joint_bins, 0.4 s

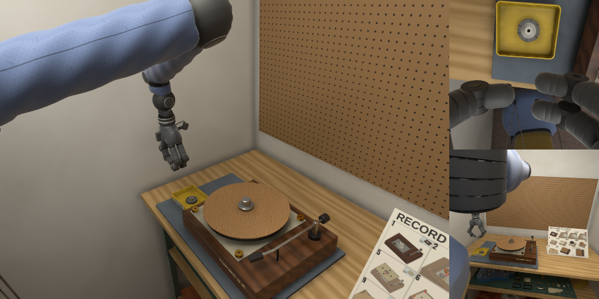R joints 104 22 -120 102 -62 7 -90, 751 -57 211, 1 1 -100, -21 -98 -1, 17, tips 0 -21 159, 15 19 160, -15 19 160. Torso joints 899. Base. Camera 121 -862 796, 67 58 -47, 63 -77 -5

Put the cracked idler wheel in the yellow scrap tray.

131 129 130 133 126 129 132 29 128 128 128 128 128 128 128 128 128 128 128 128 128
